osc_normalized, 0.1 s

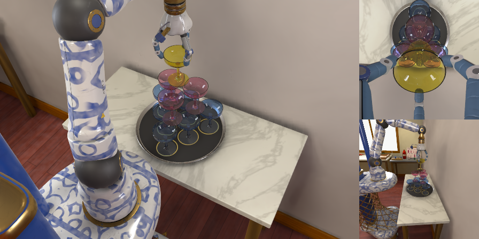R 491 31 358, 1 -1 -100, 47 88 0, 79, tips 0 -47 147, 42 24 146, -41 24 146. Base. Camera -230 -405 1011, 56 34 -75, 49 -87 -3

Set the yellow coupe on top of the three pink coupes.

[0.000, -0.001, -0.035, 0.000, 0.000, 0.000, 0.10, 0.000, 0.000, 0.000, 0.000, 0.000, 0.000, 0.000, 0.000, 0.000, 0.000, 0.000, 0.000]
